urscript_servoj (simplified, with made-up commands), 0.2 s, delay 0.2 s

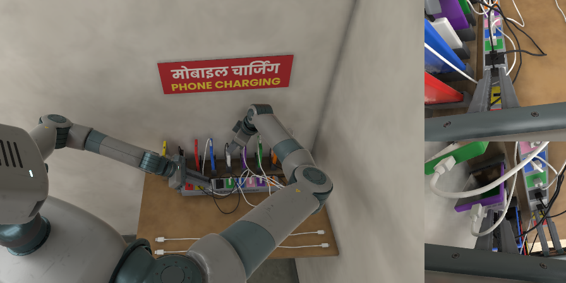R joints 71 28 -82 71 93 -66 -49, 724 -101 995, 3 43 -90, -100 7 0, 8. L joints 64 30 -105 101 27 -26 40, 593 -42 907, 35 -65 -67, -90 -44 -4, 15. Torso joints 887. Base. Camera -13 -384 1962, 59 29 -76, 38 -92 -6
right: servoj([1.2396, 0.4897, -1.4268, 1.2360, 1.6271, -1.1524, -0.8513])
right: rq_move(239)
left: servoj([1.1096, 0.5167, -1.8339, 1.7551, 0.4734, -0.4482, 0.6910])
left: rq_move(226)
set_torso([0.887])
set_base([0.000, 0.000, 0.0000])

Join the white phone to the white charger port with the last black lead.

right: servoj([1.2393, 0.4868, -1.4307, 1.2337, 1.6208, -1.1518, -0.8489])
right: rq_move(187)
left: servoj([1.1097, 0.5150, -1.8364, 1.7492, 0.4772, -0.4439, 0.6892])
left: rq_move(181)
